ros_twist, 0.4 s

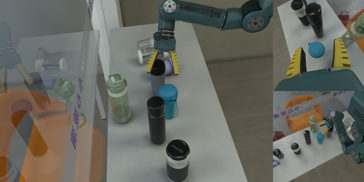R 352 41 977, 17 65 -74, 98 -22 4, 81. Camera 423 845 1705, 3 -70 -71, -99 5 -9

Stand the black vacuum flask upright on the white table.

twist: {linear: {x: 0.092, y: 0.110, z: -0.038}, angular: {x: 0.30, y: 0.05, z: 0.61}}
gripper: {position: 0.081}
